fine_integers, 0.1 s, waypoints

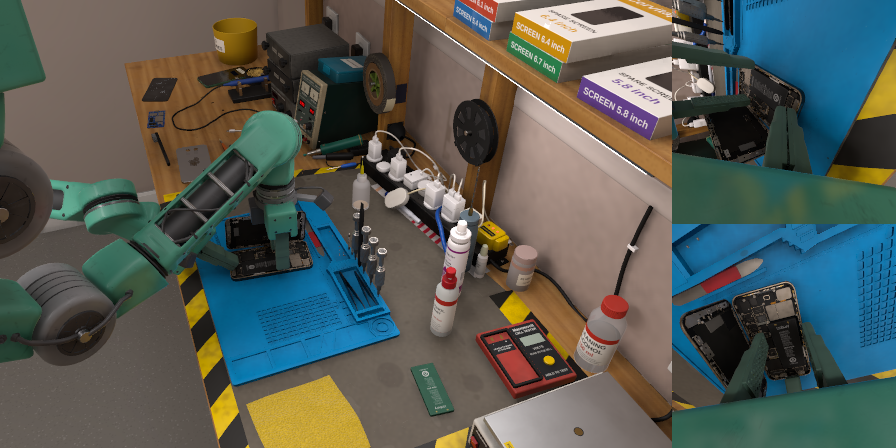R 393 -168 22, 0 0 -100, -40 -92 0, 45. L 327 -131 13, 68 -30 -67, -61 27 -74, 0. Base. Camera -8 -825 713, 49 61 -63, 78 -62 1
39294,-16811,2230,-30704,6449,66,4500,32750,-13123,1266,-13818,21167,-9416,0,0,0,0

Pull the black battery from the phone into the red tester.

39204,-16767,1530,-30700,6448,72,4500,32588,-12968,221,-13900,21292,-9251,0,-16,47,-3
